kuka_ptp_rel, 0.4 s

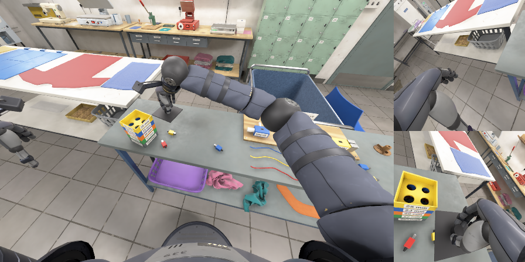R joints 83 4 -72 84 -125 79 -136, 565 128 1035, 1 1 -100, 85 53 1, 19, tips 16 29 124, 21 63 125, 4 64 126, -12 57 122, -27 59 110. L joints 76 111 -63 134 69 -83 69, 345 490 1059, 0 0 -100, -72 -69 0, 96, tips 15 18 120, 21 -111 121, 4 -111 122, -13 -112 119, -28 -109 99. Torso joints 679. Camera 129 0 1388, 66 0 -75, 0 -100 0

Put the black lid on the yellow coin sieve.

R: PTP_REL {A1 8.71, A2 -14.04, A3 -9.48, A4 -14.72, A5 5.50, A6 -6.18, A7 6.72}
R: GRIP(4.4)
L: PTP_REL {A1 -0.85, A2 0.14, A3 0.57, A4 0.05, A5 0.06, A6 0.34, A7 0.20}
